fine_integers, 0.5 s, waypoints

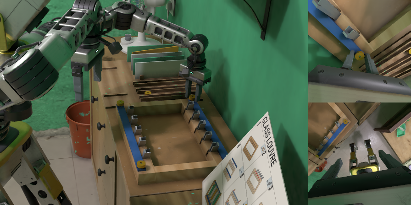R 278 -24 326, 0 0 -100, 0 -100 0, 110. L 469 489 68, 0 0 -100, -90 43 0, 33. Base. Camera 742 -1078 941, -22 84 -50, 96 29 5
27815,-2441,32604,31414,-1,-1,11000,46901,48898,6782,16801,-26529,-76,3285,0,0,0

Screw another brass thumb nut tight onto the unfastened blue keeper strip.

27758,-2415,32620,31415,0,1,11000,46820,48901,6763,28706,-12676,-63,3285,-12,0,-2
